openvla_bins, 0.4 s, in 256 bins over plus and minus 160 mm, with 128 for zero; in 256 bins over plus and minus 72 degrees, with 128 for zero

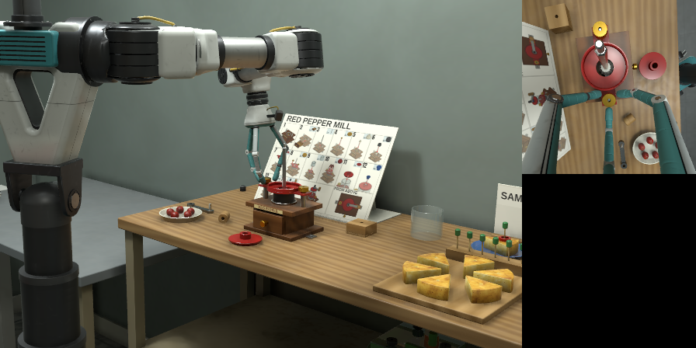R 14 12 1956, 11 99 11, -98 12 -17, 34, tips 0 -24 199, 21 12 200, -20 12 199. Base. Camera 566, 1 -98 -21

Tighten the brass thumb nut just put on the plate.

128 128 128 120 51 120 50 128 128 128 128 128 128 128 128 128 128 128 128
